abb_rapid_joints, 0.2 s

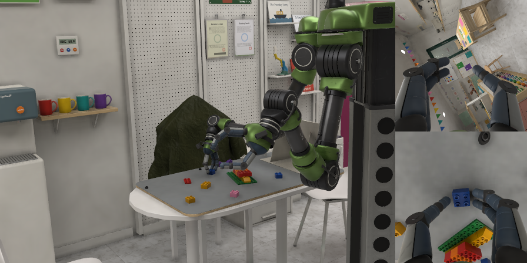R joints 38 22 74 40 -100 87, 524 -482 768, 0 0 -100, -50 -87 0, 41, tips 0 -29 145, 12 29 146, -12 29 146. L joints 46 12 135 0 -107 -45, 491 550 1113, 91 28 -29, -39 38 -84, 43, tips 0 30 145, 12 -29 146, -12 -29 146. Torso joints 589. Base. Camera 512 1730 1422, 3 -98 -20, -100 -2 -4
T_ROB_R: MoveAbsJ [38.4,21.8,73.7,40.1,-99.5,86.9], vmax, fine, tool0;
T_ROB_R: g_MoveTo 40.8;
T_ROB_R: Set_thumb [0.0,-28.8,145.1];
T_ROB_R: Set_index [11.5,29.1,146.3];
T_ROB_R: Set_middle [-11.5,29.1,146.3];
T_ROB_L: MoveAbsJ [46.0,11.9,135.1,0.3,-106.7,-45.4], vmax, fine, tool0;
T_ROB_L: g_MoveTo 42.8;
T_ROB_L: Set_thumb [0.0,30.5,145.3];
T_ROB_L: Set_index [11.5,-29.4,146.3];
T_ROB_L: Set_middle [-11.5,-29.4,146.3];
Set_torso [589.1];
Set_base [0.0,0.0,0.0];

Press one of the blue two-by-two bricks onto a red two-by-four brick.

T_ROB_R: MoveAbsJ [38.4,21.9,73.3,40.0,-99.3,86.7], vmax, fine, tool0;
T_ROB_R: g_MoveTo 42.7;
T_ROB_R: Set_thumb [0.0,-30.2,145.6];
T_ROB_R: Set_index [11.5,29.1,147.0];
T_ROB_R: Set_middle [-11.5,29.1,147.0];
T_ROB_L: g_MoveTo 43.1;
T_ROB_L: Set_thumb [0.0,30.2,145.5];
T_ROB_L: Set_index [11.5,-29.7,146.3];
T_ROB_L: Set_middle [-11.5,-29.7,146.3];
